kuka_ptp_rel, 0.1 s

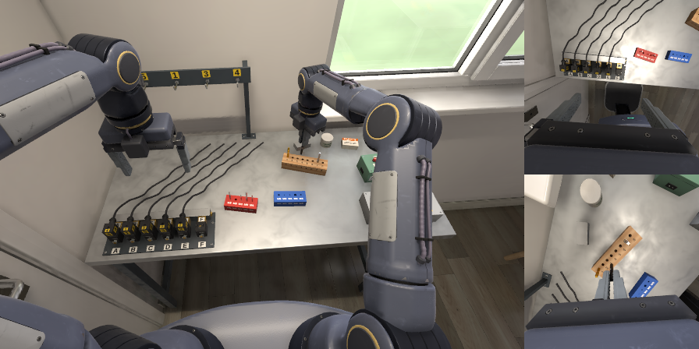R joints 0 60 8 51 -28 73 74, 647 -190 137, 0 0 -100, -87 -50 -1, 6. L joints -22 10 -4 97 -19 80 22, 403 181 332, 0 0 -100, 0 -100 0, 110. Torso joints 539. Camera 49 -7 746, 61 -5 -79, -8 -100 0

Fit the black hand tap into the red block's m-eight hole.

R: PTP_REL {A1 -2.19, A2 -1.62, A3 -0.70, A4 3.47, A5 0.62, A6 -1.22, A7 5.73}
R: GRIP(0.0)
